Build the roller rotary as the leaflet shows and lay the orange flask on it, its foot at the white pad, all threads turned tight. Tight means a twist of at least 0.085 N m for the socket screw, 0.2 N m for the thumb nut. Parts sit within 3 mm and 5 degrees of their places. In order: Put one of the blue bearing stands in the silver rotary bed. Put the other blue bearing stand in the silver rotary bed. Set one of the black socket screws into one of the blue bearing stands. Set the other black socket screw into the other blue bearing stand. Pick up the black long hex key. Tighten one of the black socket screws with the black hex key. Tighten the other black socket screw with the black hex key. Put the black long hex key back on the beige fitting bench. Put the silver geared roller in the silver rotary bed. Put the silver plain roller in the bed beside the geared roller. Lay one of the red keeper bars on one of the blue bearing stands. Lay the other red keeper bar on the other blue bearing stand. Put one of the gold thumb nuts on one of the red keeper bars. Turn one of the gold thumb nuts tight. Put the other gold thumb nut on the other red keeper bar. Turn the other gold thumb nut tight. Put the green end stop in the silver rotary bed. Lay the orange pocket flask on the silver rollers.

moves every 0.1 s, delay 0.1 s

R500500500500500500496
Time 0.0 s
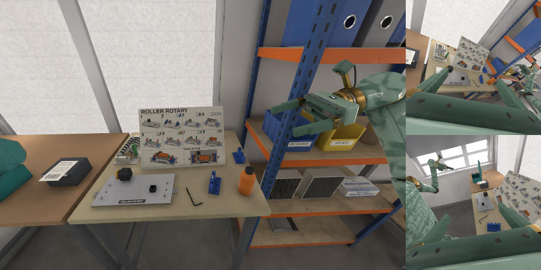C532 R552540332405531499498498600110e618574284 L397540285547526584585461465110e380591209 E486532

R496505502500501498500
R490515505499502494500
R482526509499503489500 L500499499
R475536513498504485500
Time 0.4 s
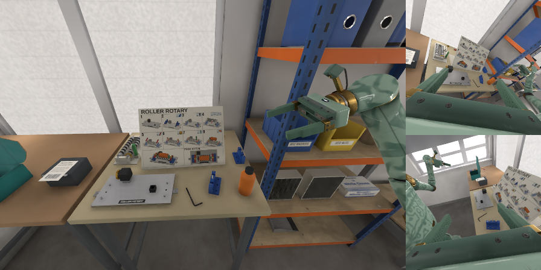C532 R547547335408539501500499600106e618574285 L396540285547526584585461465110e380591209 E486532

R471543516498504483500
R470546517498505481500e486499517
R469546517498506481500e481501520
R469546517498506481500e478500521
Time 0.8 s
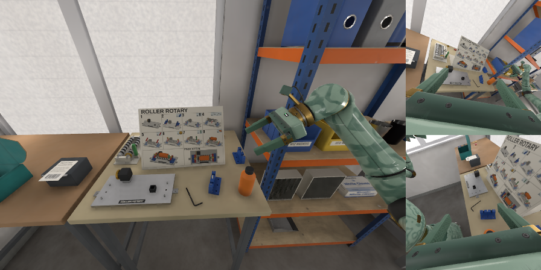C532 R535564341420560504506501600106e614573290 L397540285547526584585461465110e380591209 E486532

R470545517498505481500e475499523
R470545517498505481500e471499524
R470545517499506480500e467500523
R470545517499506480500
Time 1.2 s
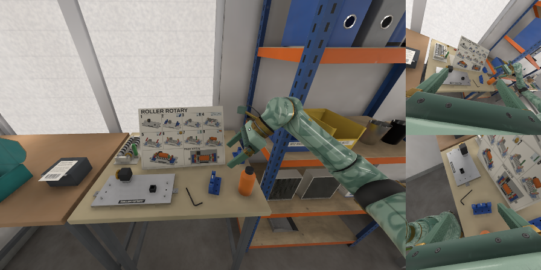C532 R520587349444582507515502599106e599573302 L397540285547526584585461465110e380591209 E486532

R474543514499505483500
R479540512499504486500
R487533508499503491500
R494525503500502496500
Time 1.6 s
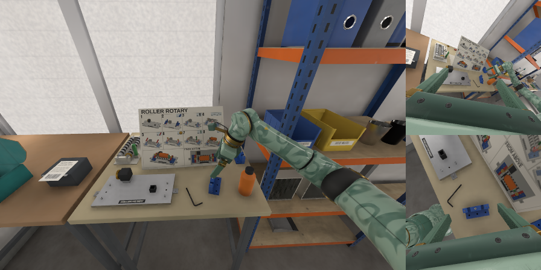C532 R511604355462592507521501598106e587574308 L397541285547526584585461465110e380591209 E486532

R498516500
R500509500
R500504500
R500501500
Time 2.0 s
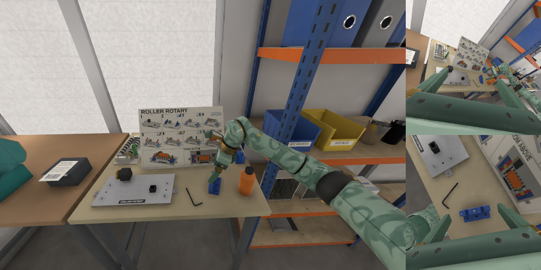C532 R510609355463593508521500598106e586576308 L396540285547526584585461465110e380591209 E486532

hold
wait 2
R500510499
R499521499
R499526499
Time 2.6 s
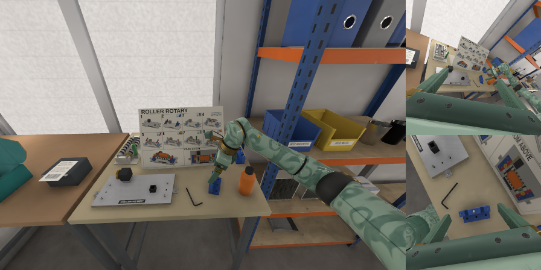C532 R510612355463593508522500598106e586578307 L396541285547526584585461465110e380591209 E486532

R499526499500500499500
R500523499e496513494
R500518499
R500510499
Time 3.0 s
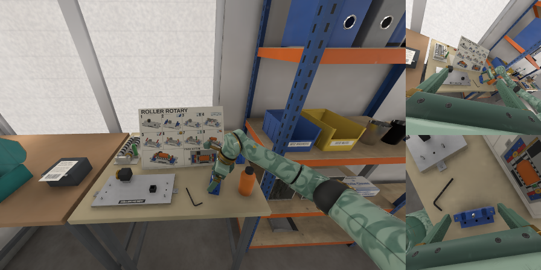C532 R510623355464593508522500598106e584583304 L397541285547526584585461465110e380591209 E486532

hold
hold
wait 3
R501499500
hold
